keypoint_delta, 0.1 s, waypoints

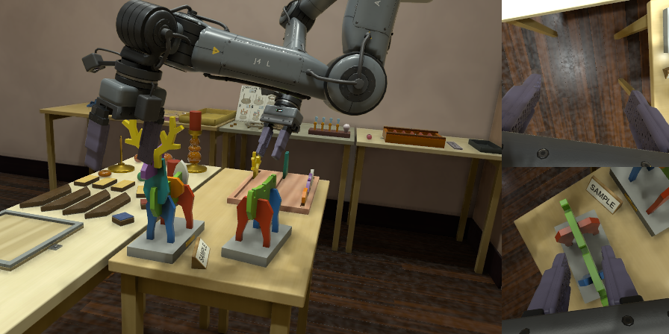R 59 227 1023, -31 85 -43, -82 0 58, 36. L -201 167 651, -22 98 5, 54 8 84, 94. Base. Camera 452, 2 25 97, 100 -6 0

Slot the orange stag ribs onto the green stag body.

R513510505480500506491500520 L500500501499501500501501498 B500500500
